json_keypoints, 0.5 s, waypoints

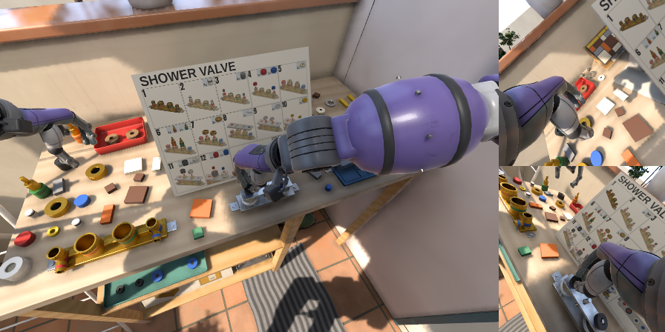R 440 -2 80, 0 0 -100, 68 73 0, 9, tips 17 36 123, 23 59 124, 7 61 124, -10 43 56. L 490 379 142, 0 0 -100, -100 -1 0, 52, tips 15 -13 124, 23 -80 125, 6 -80 126, -10 -40 66. Base. Head 0 52. Camera 173 0 487, 62 0 -78, 0 -100 0
{"right": {"points": [439.7, -2.5, 199.6, 429.7, -12.5, 79.6, 449.3, 8.4, 79.6], "thumb": [16.7, 36.3, 123.0], "index": [23.2, 59.4, 124.1], "middle": [6.7, 60.5, 124.0], "ring": [-9.9, 42.7, 56.1]}, "left": {"points": [490.6, 378.2, 262.5, 454.2, 378.2, 142.6, 526.3, 378.8, 142.4], "thumb": [14.9, -13.1, 124.5], "index": [23.3, -79.9, 125.3], "middle": [6.3, -80.5, 125.7], "ring": [-10.0, -40.2, 66.0]}, "base": [0.0, 0.0, 0.000], "head": [0.001, 0.902]}

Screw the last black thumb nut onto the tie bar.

{"right": {"points": [437.2, -3.8, 199.0, 430.4, -10.7, 79.0, 444.0, 3.9, 79.0], "thumb": [16.4, 44.1, 120.3], "index": [23.2, 56.9, 123.4], "middle": [6.3, 57.3, 122.4], "ring": [-9.9, 42.7, 56.6]}, "left": {"points": [490.6, 378.4, 262.6, 454.1, 378.4, 142.8, 526.5, 379.0, 142.5], "thumb": [14.5, -13.1, 124.5], "middle": [6.3, -79.7, 125.7], "ring": [-10.0, -40.3, 66.2]}, "base": [-0.1, -0.2, -0.001]}
